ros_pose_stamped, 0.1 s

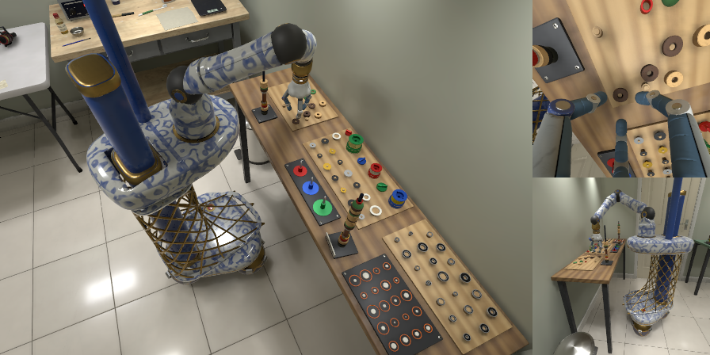R 475 -68 857, -1 1 -100, 43 -90 -1, 47, tips 0 -31 146, 27 16 146, -28 16 147. Base. Camera -251 -774 1760, 37 46 -81, 77 -63 -1
pose: {position: {x: 0.4755, y: -0.0678, z: 0.8572}, orientation: {x: -0.975, y: -0.222, z: 0.003, w: 0.006}}
gripper: {position: 0.0472}
thumb: {thumb_x: 0.0000, thumb_y: -0.0315, thumb_z: 0.1464}
index: {index_x: 0.0269, index_y: 0.0158, index_z: 0.1463}
middle: {middle_x: -0.0277, middle_y: 0.0163, middle_z: 0.1469}
base: {forward: 0.0000, left: 0.0000, turn_left: 0.000}

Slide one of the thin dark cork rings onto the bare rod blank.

pose: {position: {x: 0.4733, y: -0.0712, z: 0.8487}, orientation: {x: -0.975, y: -0.221, z: 0.003, w: 0.004}}
gripper: {position: 0.0469}
index: {index_x: 0.0271, index_y: 0.0157, index_z: 0.1467}
middle: {middle_x: -0.0276, middle_y: 0.0162, middle_z: 0.1465}
